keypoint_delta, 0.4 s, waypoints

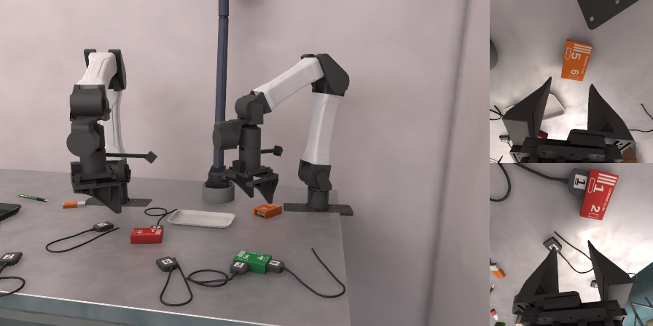R -306 334 935, 1 100 -1, 43 -1 -90, 56. L 47 353 1069, 1 100 -2, 69 -2 -72, 68. Camera 411, 0 24 97, 100 -1 0

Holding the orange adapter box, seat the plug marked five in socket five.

R449508530479500489525500511 L500499500499500501500500501
